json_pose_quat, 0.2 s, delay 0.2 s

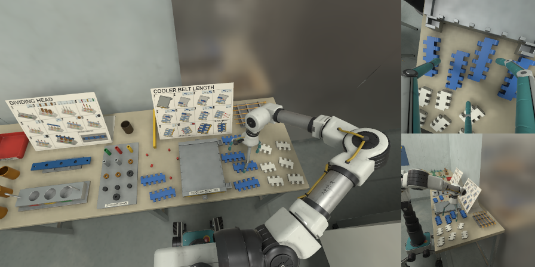R 442 -277 43, -17 4 -99, 96 -21 -17, 156, tips 0 -84 200, 73 42 200, -73 42 200. Base. Head -6 60. Camera 67 -16 996, 49 -5 -87, -10 -99 0
{"arm": {"position": [0.442, -0.277, 0.043], "rotation": [0.067, -0.775, -0.626, 0.053], "gripper": 0.156, "thumb": [0.000, -0.084, 0.200], "index": [0.073, 0.042, 0.200], "middle": [-0.073, 0.042, 0.200]}, "base": [0.000, 0.000, 0.000], "head": [-0.100, 1.050]}

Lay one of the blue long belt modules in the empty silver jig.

{"arm": {"position": [0.454, -0.273, 0.047], "index": [0.073, 0.043, 0.200], "middle": [-0.073, 0.043, 0.200]}}
